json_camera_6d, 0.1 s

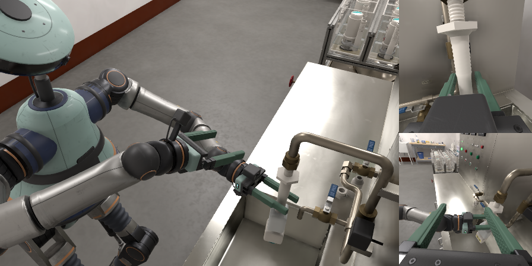R 57 26 808, 72 -11 69, 64 50 -58, 80. L 220 175 886, 73 45 -51, -68 48 -56, 38. Camera 1150, 1 -76 -65
{"right": {"position": [0.057, 0.026, 0.808], "rotation": [0.277, -0.860, -0.428, 0.642, 0.497, -0.584], "gripper": 0.080}, "left": {"position": [0.220, 0.175, 0.886], "rotation": [0.004, -0.756, -0.655, -0.680, 0.478, -0.556], "gripper": 0.038}}

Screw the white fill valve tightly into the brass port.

{"right": {"position": [0.057, 0.026, 0.807], "rotation": [0.279, -0.861, -0.426, 0.643, 0.497, -0.582], "gripper": 0.080}, "left": {"position": [0.214, 0.177, 0.881], "rotation": [0.010, -0.758, -0.652, -0.873, 0.311, -0.376], "gripper": 0.038}}
